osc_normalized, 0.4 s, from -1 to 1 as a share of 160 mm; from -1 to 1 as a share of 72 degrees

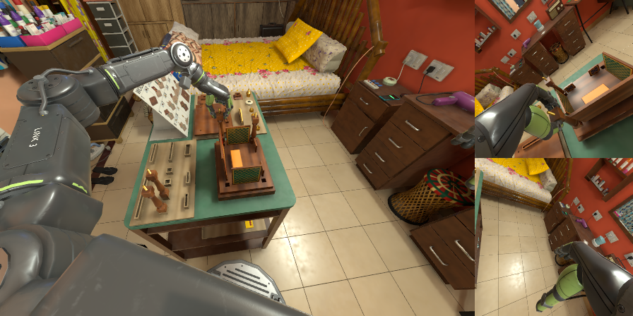R 409 -321 1118, 0 0 -100, 96 -26 0, 96, tips 15 -12 123, 21 106 124, 4 106 125, -13 107 122, -28 104 102. L 577 248 977, 0 0 -100, -43 90 0, 20, tips 15 -27 124, 23 -63 125, 6 -63 125, -10 -43 56, -22 -41 51. Base. Head 18 50. Camera 96 23 1353, 61 20 -77, 31 -95 0

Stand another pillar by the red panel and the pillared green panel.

[0.000, -0.002, -0.001, 0.000, 0.000, 0.000, -1.00, 0.000, 0.000, 0.000, 0.000, 0.000, 0.000, 0.000, 0.000, 0.000, 0.000, 0.000, 0.000, 0.000, 0.000, 0.000, -0.002, -0.007, -0.105, -0.002, -0.004, 0.000, 0.89, 0.000, 0.000, 0.000, 0.000, 0.000, 0.000, 0.000, 0.000, 0.000, 0.000, 0.000, 0.000, 0.000, 0.000, 0.000, 0.000, 0.000, 0.000, 0.000, 0.000]
